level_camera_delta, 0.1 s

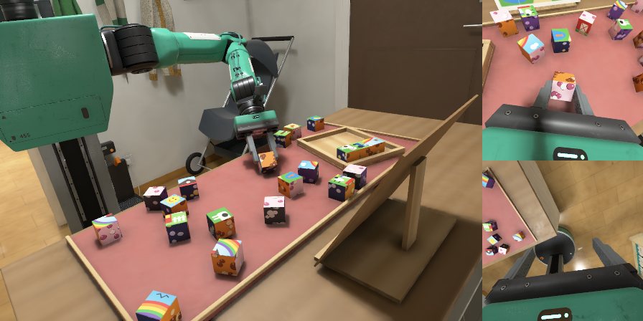R -500 55 373, 0 100 0, -89 0 -46, 110. L 25 338 767, 16 68 -71, -98 0 -21, 40. Base. Camera 385, -4 41 91, 99 11 0

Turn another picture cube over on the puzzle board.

R499500500500500500500 L497512513501500500498
